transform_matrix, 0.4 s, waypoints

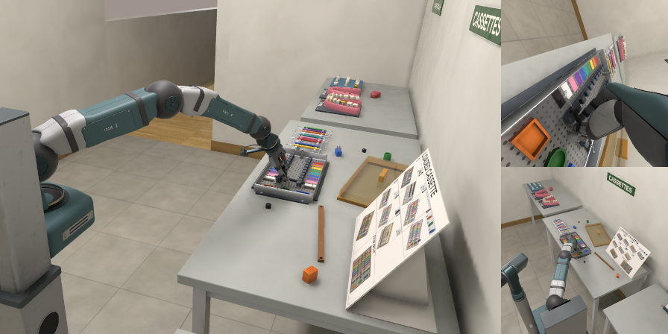R 687 -478 29, -9 -46 -88, 100 -3 -8, 0, tips 15 37 124, 16 56 126, 6 45 63. Base. Camera -646 -670 656, 89 21 -41, 26 -96 7
matrix: -0.009 0.996 -0.086 0.687 0.885 -0.033 -0.465 -0.478 -0.466 -0.081 -0.881 0.029; gripper: 0.000; thumb: 0.015 0.037 0.124; index: 0.016 0.056 0.126; middle: 0.006 0.045 0.063
base: 0.000 0.000 0.000

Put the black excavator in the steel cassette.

matrix: -0.008 0.996 -0.087 0.687 0.884 -0.034 -0.466 -0.478 -0.468 -0.081 -0.880 0.026; thumb: 0.016 0.045 0.122; index: 0.017 0.047 0.123
